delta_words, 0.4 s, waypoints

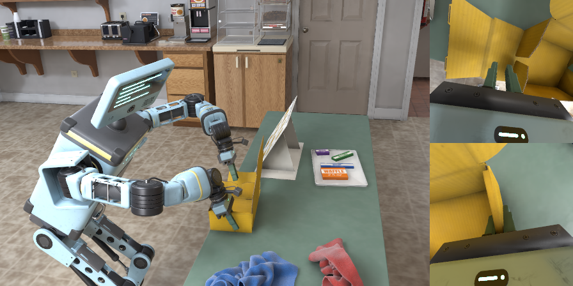R 33 924 1345, 43 90 -9, -20 -1 -98, 9. L 44 881 1638, 25 93 -25, -15 -22 -96, 18. Base. Camera 952, -2 40 92, 100 5 0

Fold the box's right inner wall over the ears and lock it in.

R right 1 down 4 near 1 tipaway 0 close 3 L right 34 up 27 away 77 tipnear 4 ccw 8 tipleft 3 open 6 B500500500
